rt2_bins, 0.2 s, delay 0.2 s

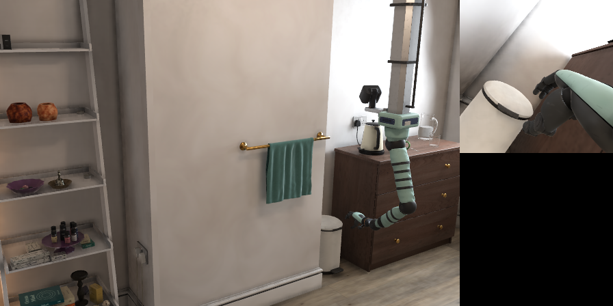R 330 -15 431, 70 -6 -71, 70 -6 71, 60, tips 15 10 125, 24 85 126, 5 84 125, -11 40 66, -27 37 60. Base. Camera -1856 2305 1703, 83 -51 -25, -52 -85 1

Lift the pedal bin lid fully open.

0 145 133 111 128 128 132 96 128 128 128 128 128 128 128 128 128 128 128 128 128 128 128 128 128 128
